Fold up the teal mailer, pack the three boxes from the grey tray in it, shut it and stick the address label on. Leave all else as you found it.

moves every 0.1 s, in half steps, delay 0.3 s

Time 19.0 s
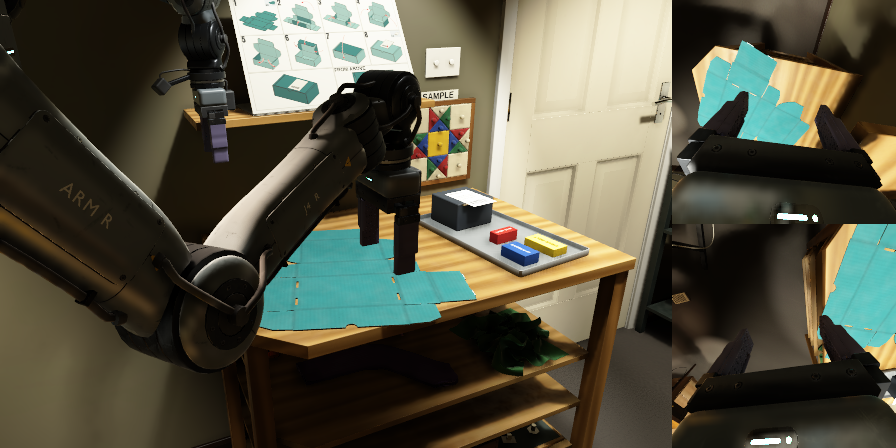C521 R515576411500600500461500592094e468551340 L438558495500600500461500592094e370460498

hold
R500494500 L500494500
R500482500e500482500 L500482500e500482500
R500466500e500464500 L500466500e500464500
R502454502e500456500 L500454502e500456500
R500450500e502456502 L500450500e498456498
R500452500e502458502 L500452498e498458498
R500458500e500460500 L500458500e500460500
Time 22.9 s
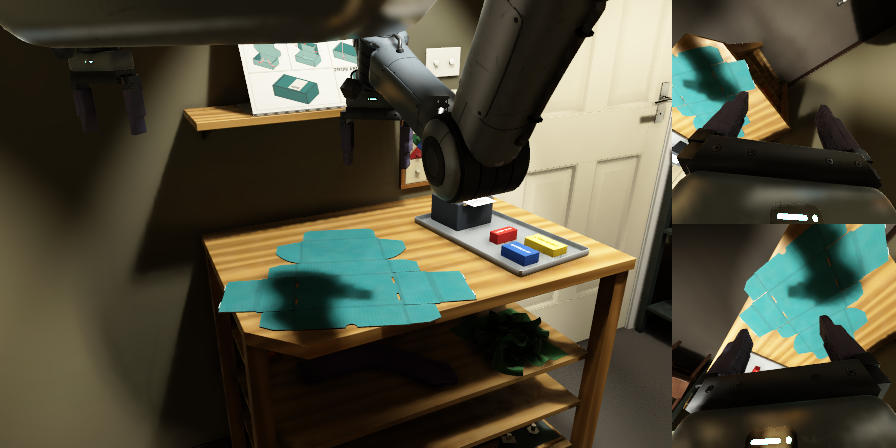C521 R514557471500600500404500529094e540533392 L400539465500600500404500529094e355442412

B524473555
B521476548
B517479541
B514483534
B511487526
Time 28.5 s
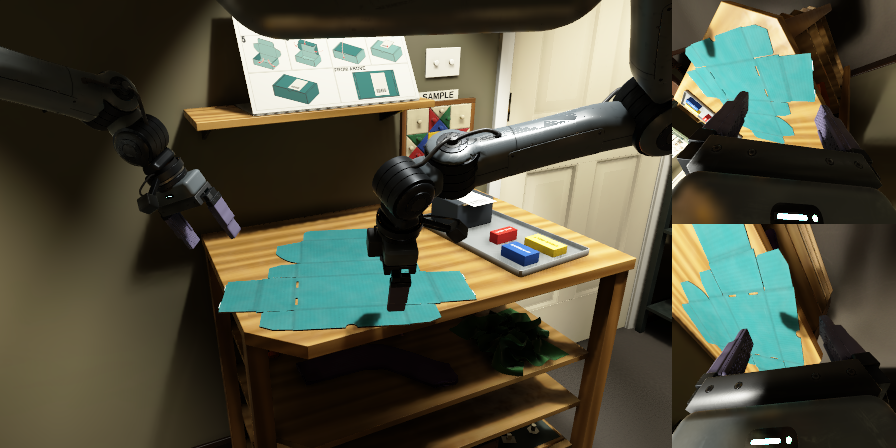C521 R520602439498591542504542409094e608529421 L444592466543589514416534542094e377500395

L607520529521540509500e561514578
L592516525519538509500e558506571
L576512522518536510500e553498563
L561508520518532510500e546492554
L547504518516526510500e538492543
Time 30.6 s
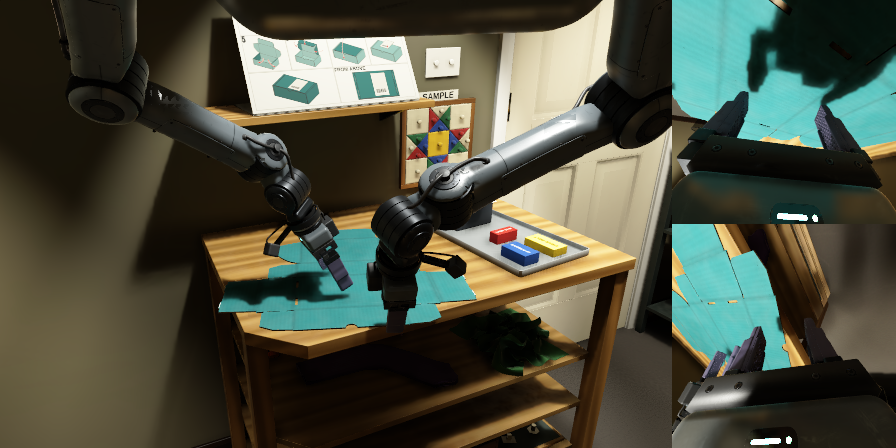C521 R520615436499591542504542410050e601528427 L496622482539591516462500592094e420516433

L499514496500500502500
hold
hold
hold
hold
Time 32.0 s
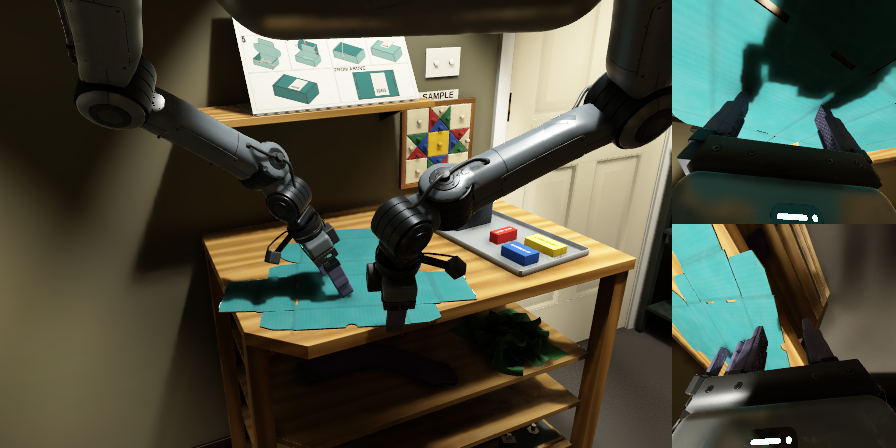C521 R520615436499591542504542409050e601528427 L497624482539591516462500592093e421517432

L516508455
L513508464
L509508477
L504508487
L501510496
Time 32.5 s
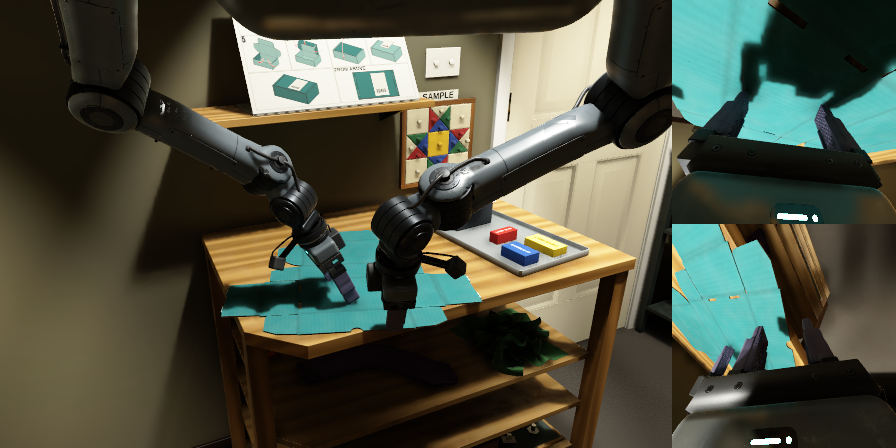C521 R520615436499591542504542409050e601528427 L500624475539591516462500592093e419518430

L500512500
L500514500
hold
hold
R502514512
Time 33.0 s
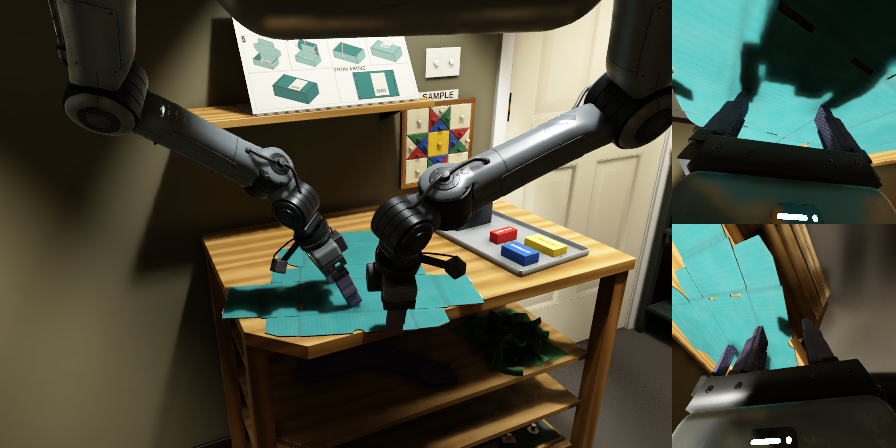C521 R520615436499591542504542409050e601528427 L500624472539591516462500592093e419519430

R504528526500498502500
R504532526
R503530522500498500500
R500530516
R500528516
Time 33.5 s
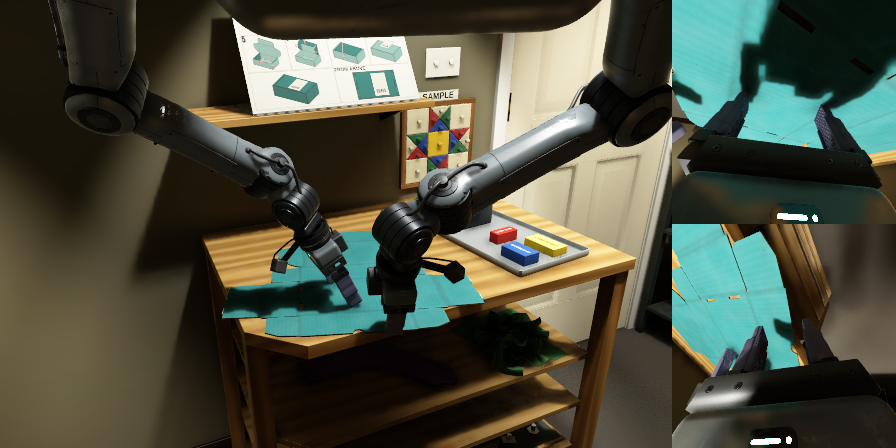C521 R520619439498591542505543410050e600527429 L500624472539591516462500592093e419519430

R501516518
R501504522
R501494518
R501488510
R499478510
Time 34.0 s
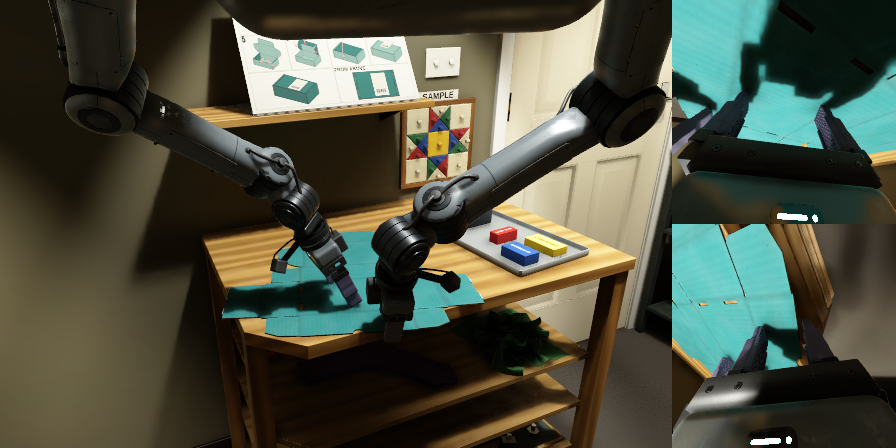C521 R520626445498591542505542410050e597528430 L500624472539591516462500592093e419519430

R500470514
R500464516
R499462520
R497464525498500500500
R496466529
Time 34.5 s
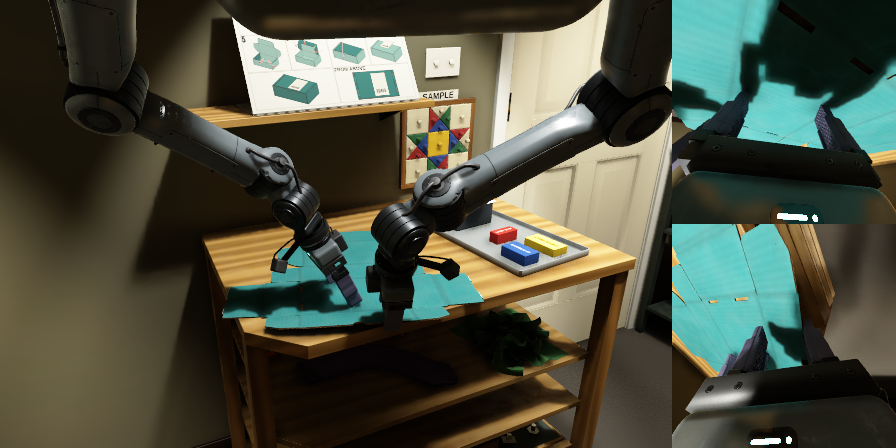C521 R520620447498591542506542409051e601527429 L500624473539591516461500592093e419519430

R496472533496502501500e504506487
R497478535494502501500
R497486535494502501500
R498494531494500501500
R501498518496500501500
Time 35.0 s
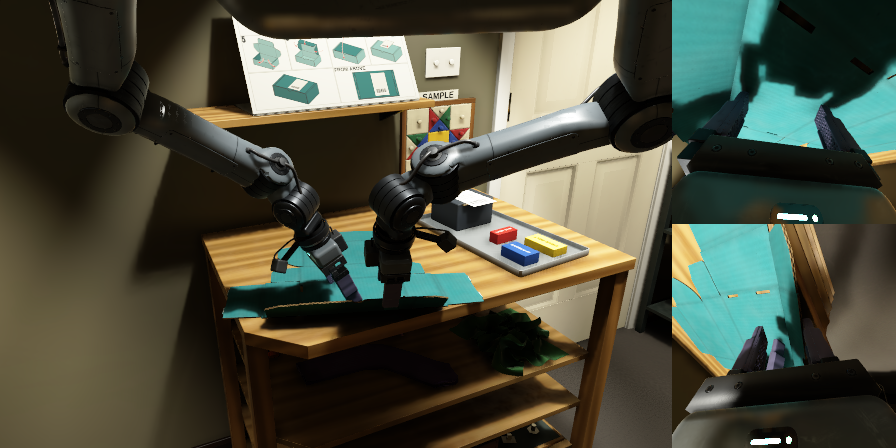C521 R520612454498593537506537407051e603529424 L500624473539591517461500592093e419518430

hold
hold
R501502496500502500460
R503506490500502500460
R502510484502500500460
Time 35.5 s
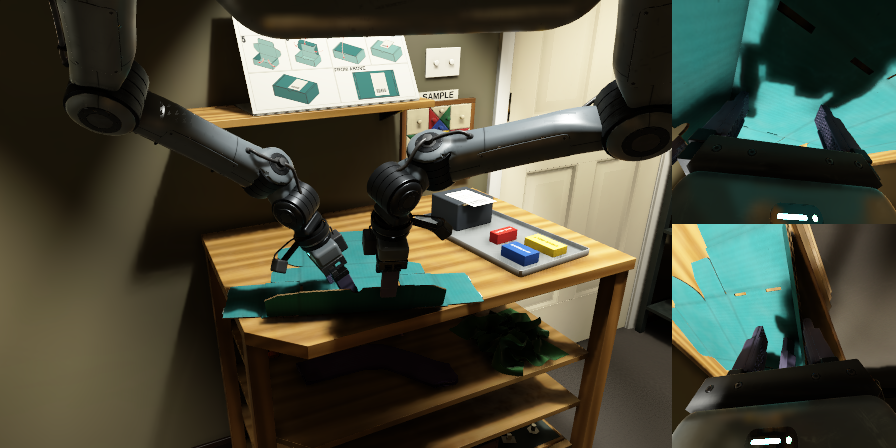C521 R519611457497594534506534406051e601531422 L500624473539591516461500592093e419519430

R501510482502500500460 L499512496
R502508484500500500466 L499508496
R502508486 L499502494
R503504492
L499502496
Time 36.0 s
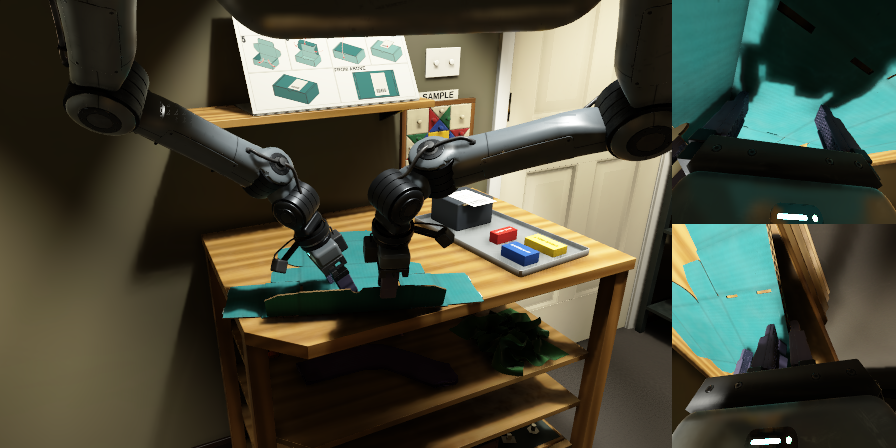C521 R520614453497594534506534406012e602531422 L500624473539591516461500592093e419519430

R502502498
R502502498500502500500
hold
hold
hold
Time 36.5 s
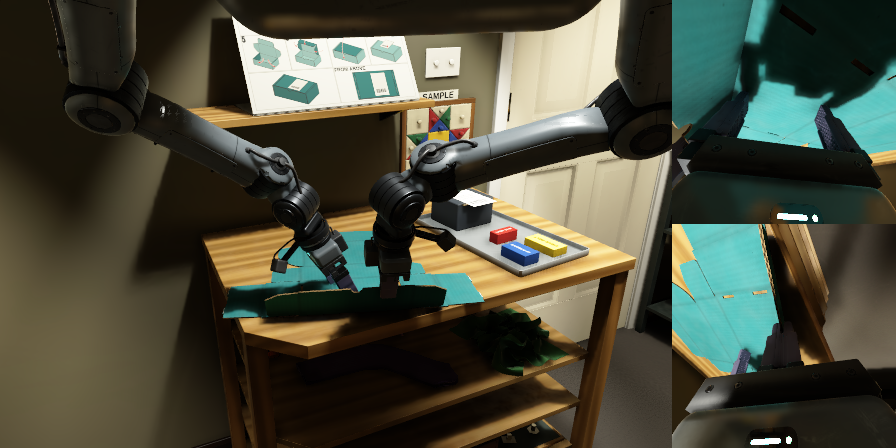C521 R520614452497594535506535406002e602530423 L501624472539591516462500592094e419518430

B501497504
B503489516
B507478533
R502502502 B512467548
B515459559
B516456564
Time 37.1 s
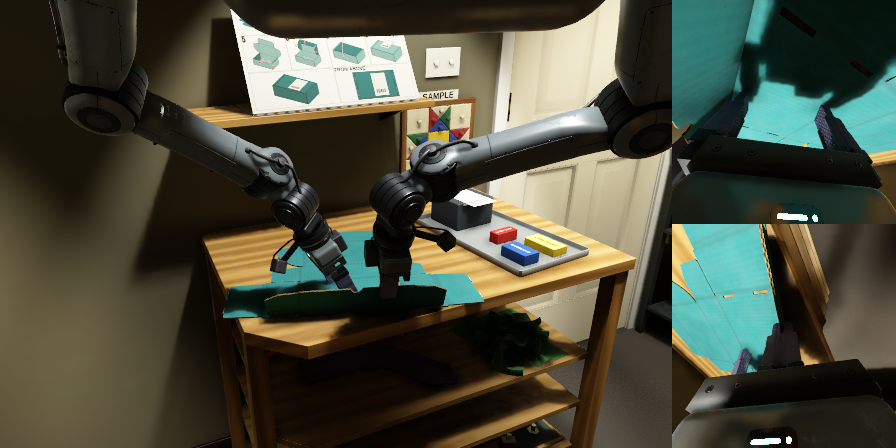C521 R520614453497594534508535407002e604531428 L500624473538591517459500591094e420518427

B516456564
B515459559
B512466550
B508476536
B504487520
